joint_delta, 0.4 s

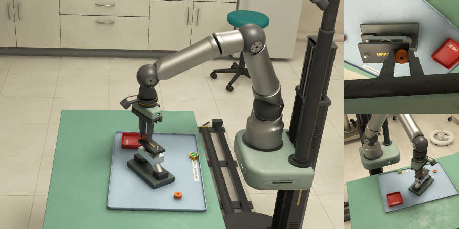R joints -51 28 -38 93 19 66 153, 523 204 143, 0 0 -100, 57 -82 0, 25. Torso joints 368. Camera 662 1833 1106, -12 -87 -47, -99 10 6

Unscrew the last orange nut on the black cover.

R577478610499441490055475
